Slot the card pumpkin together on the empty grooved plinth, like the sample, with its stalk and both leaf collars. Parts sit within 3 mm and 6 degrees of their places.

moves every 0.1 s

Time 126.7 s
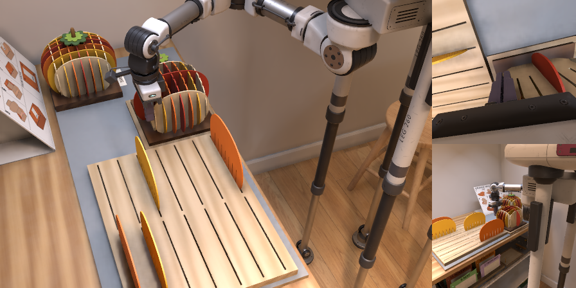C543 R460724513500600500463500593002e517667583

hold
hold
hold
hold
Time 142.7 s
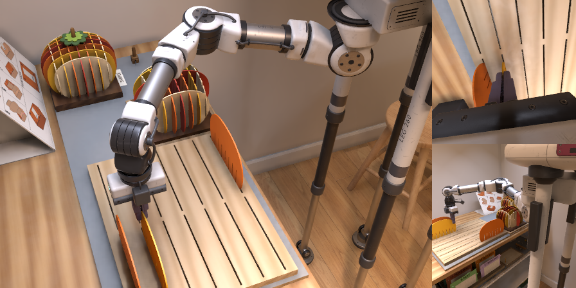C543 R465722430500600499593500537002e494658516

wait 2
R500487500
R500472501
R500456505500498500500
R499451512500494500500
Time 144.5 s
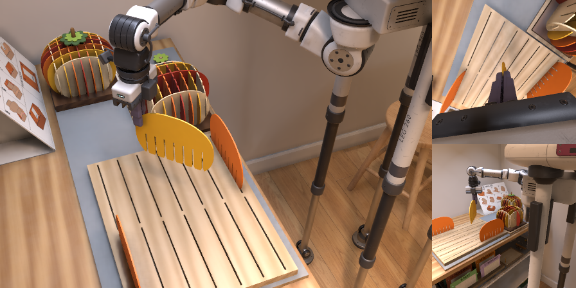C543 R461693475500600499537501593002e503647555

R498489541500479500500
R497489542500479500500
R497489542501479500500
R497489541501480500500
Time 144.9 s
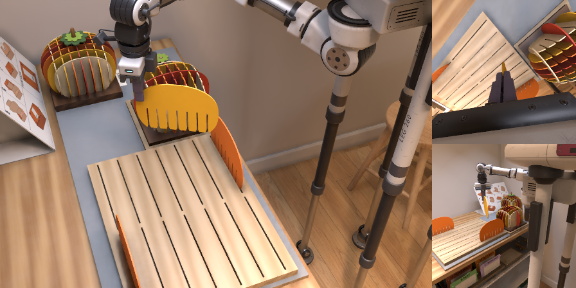C543 R460688492500600499509501600002e509648566

R498489541500479500500
R498489541500479499500e517498522
R498489541500479499500e520489520
R498489539501481500500e520487518
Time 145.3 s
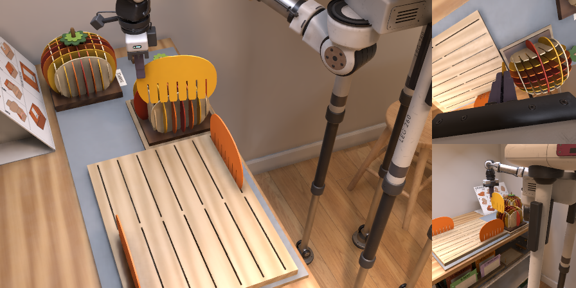C543 R458684508501600499480501598002e516647575

R498491532501484500500e515493514
R498494523500488500500e509499510
R499497512500493500500
R500499505
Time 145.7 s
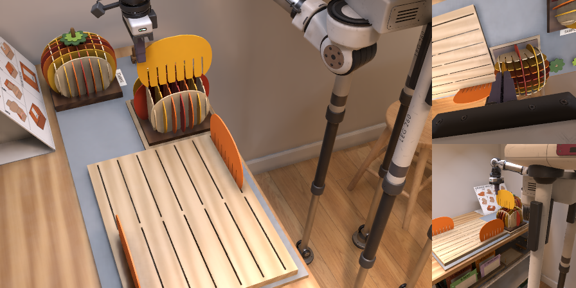C543 R457681518500600500463500593002e520645580

hold
hold
hold
R500505500
R500510500
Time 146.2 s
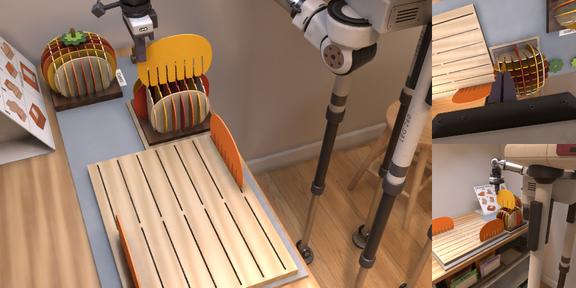C543 R458681518500600500463500593002e520646580

R500516500
R500519501
R500526500
R500532500
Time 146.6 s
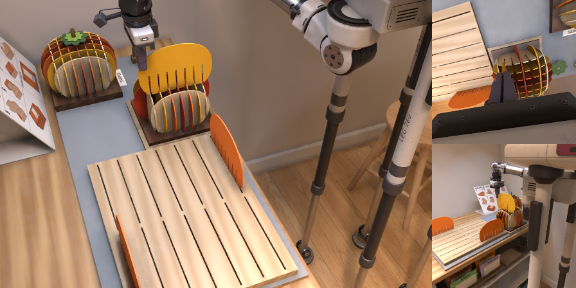C543 R458689518500600500463500593002e520649582

R500536500
R500537500
R500537500
R500536500
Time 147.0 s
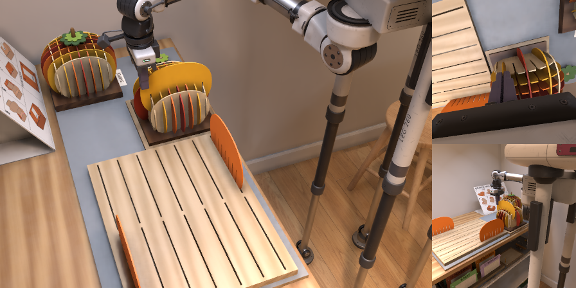C543 R458704518500600500463500593002e520657584

R500534500
R501531500
R501523499
R500516500
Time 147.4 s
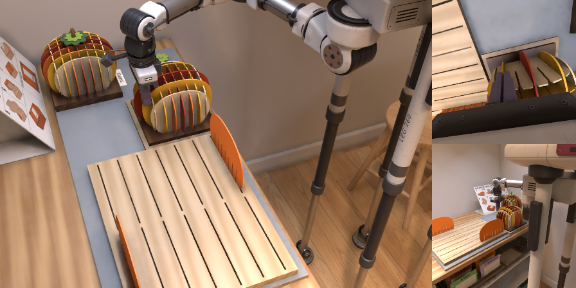C543 R458716518500600500463500593002e520663585

R500508500
hold
hold
R500501500500499500511
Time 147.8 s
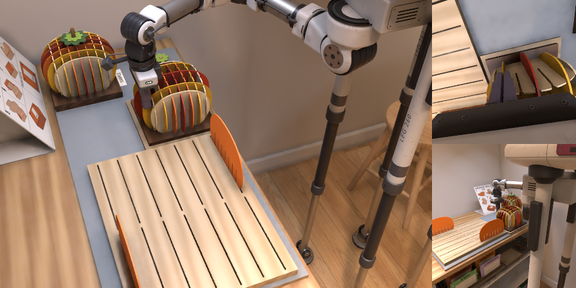C543 R458718518500600500463500593002e519664585

hold
hold
hold
hold
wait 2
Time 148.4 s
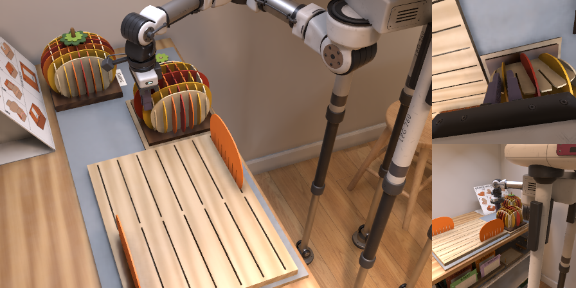C543 R458718518500600500462500593013e519664585

hold
R500486500
R500471500500501500500
R502454500500503500500
R505447499500505499500
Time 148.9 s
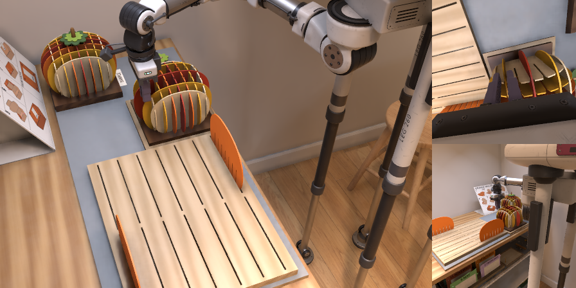C543 R458709518500600500464500593013e520659584

R511449498500511500500
R516460496500516500503
R520478495500520500500
R520494495500521500500
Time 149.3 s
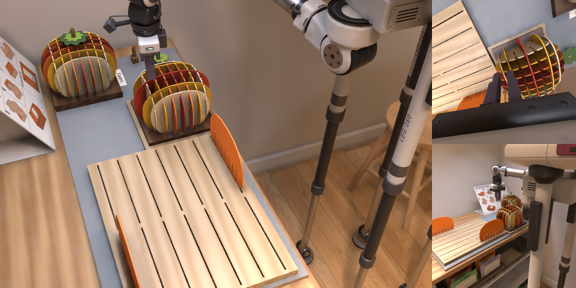C543 R464692517500600500482500598013e523650584

R521505495500521500500
R521508495500521500504
R521509495500521499500
R521509495500521499500
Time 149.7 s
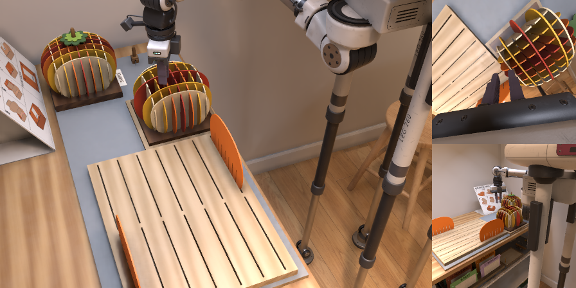C543 R472695515500600500512500599018e526648587

R521510494500521500500
R521509495500522500500
R521509495500522500500e510493505
R521509495499521500503e510492504
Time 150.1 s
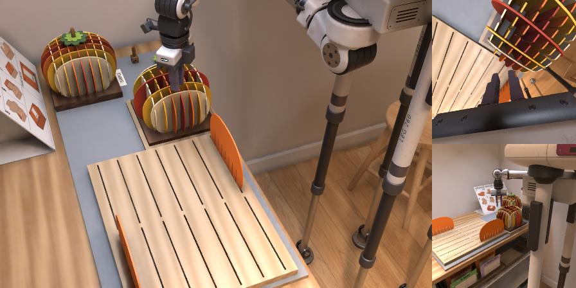C543 R480699513500600501541499591018e530646589

R521510495499521500500
R521509495500521500500
R521509495500521500500
R521509494500521500500
